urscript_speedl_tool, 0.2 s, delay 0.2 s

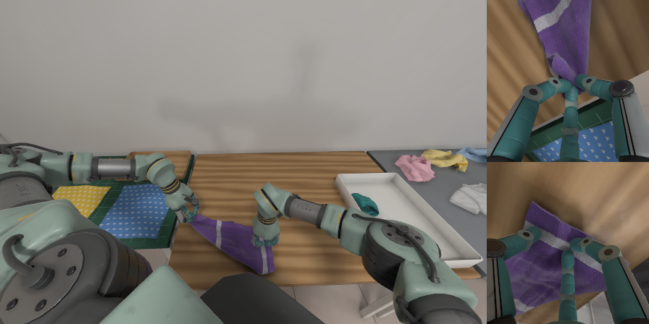R 74 641 329, 0 100 0, 4 0 -100, 31, tips 0 -47 146, 10 6 147, -10 6 147. L -193 588 405, 26 97 -1, -5 0 -100, 4, tips 0 20 146, 4 -1 145, -5 3 147. Base. Head 37 39. Camera 1442, 0 63 77, 100 0 0

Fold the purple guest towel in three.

speedl(in_tool([-0.002, 0.001, 0.008, 0.00, 0.00, 0.00]), a=5) # right
rq_move(199) # right
set_thumb([0.000, 0.000, 0.000]) # right
set_index([0.000, 0.000, 0.000]) # right
set_middle([0.000, 0.000, 0.000]) # right
speedl(in_tool([0.000, 0.000, 0.000, 0.00, 0.00, 0.00]), a=5) # left
rq_move(228) # left
set_thumb([0.000, 0.000, 0.000]) # left
set_index([0.000, 0.000, 0.000]) # left
set_middle([0.000, 0.000, 0.000]) # left
set_base([0.000, 0.000, 0.00])
set_head([0.00, 0.00])
